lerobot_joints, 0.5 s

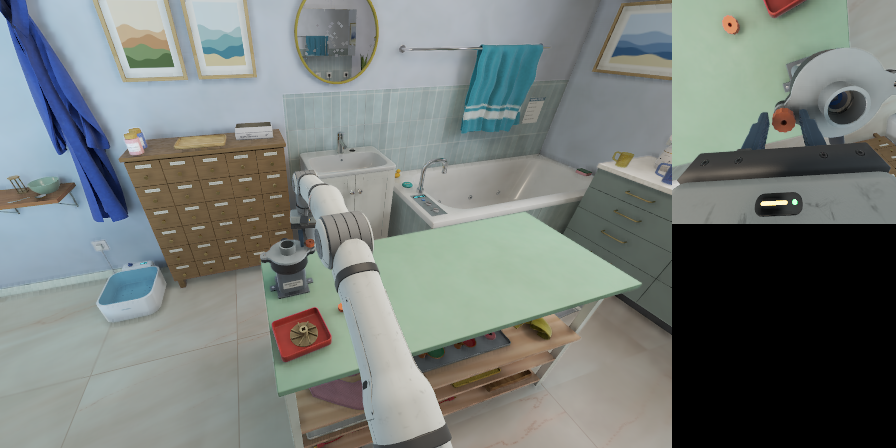R joints -4 61 43 0 76 -168, 795 54 1001, 0 -1 -100, 13 99 -1, 42. Torso joints 547. Camera 11 131 1598, 81 -17 -55, -21 -98 0
{"j1.pos": -4.3, "j2.pos": 61.1, "j3.pos": 42.8, "j4.pos": -0.4, "j5.pos": 76.1, "j6.pos": -167.9, "grip.pos": 38, "t1.pos": 546.8}

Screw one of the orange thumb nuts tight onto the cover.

{"j1.pos": -4.3, "j2.pos": 61.0, "j3.pos": 42.9, "j4.pos": -0.4, "j5.pos": 76.1, "j6.pos": -167.4, "grip.pos": 31, "t1.pos": 546.8}
